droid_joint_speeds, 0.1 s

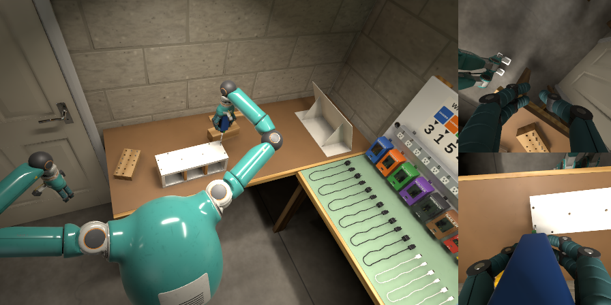R joints 123 98 -79 94 110 -108 -59, 437 -422 272, 0 -2 -100, 8 100 -2, 35, tips 0 -26 145, 12 26 146, -12 27 146. L joints 141 106 -106 127 -69 90 79, 358 338 177, 1 0 -100, 84 54 1, 14, tips 0 16 146, 12 -15 147, -12 -15 147. Torso joints 432. Base. Camera -402 70 1234, 54 -35 -77, -42 -90 12

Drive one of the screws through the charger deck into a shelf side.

[-0.01, 0.00, 0.00, 0.01, 0.00, 0.01, 0.01, 0.84, 0.000, 0.000, 0.000, 0.000, 0.000, 0.000, 0.000, 0.000, 0.000, 0.00, 0.00, 0.00, 0.00, 0.00, 0.00, 0.00, 0.89, 0.000, 0.000, 0.000, 0.000, 0.000, 0.000, 0.000, 0.000, 0.000, -0.001, 0.000, 0.000, 0.00]
